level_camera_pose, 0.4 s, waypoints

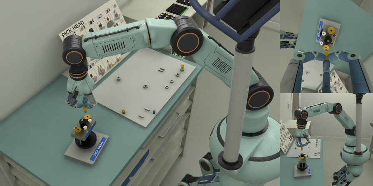R -197 817 759, 0 100 0, -80 0 60, 7, tips 0 -11 132, 11 6 132, -10 6 132. Base. Camera 1041, 1 70 71, 100 -1 0
R451704440500600500420500560007t500500500i500500500m500500500 B500500500

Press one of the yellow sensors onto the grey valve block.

R442712431499600500423499564000t500512491i484491486m516491486
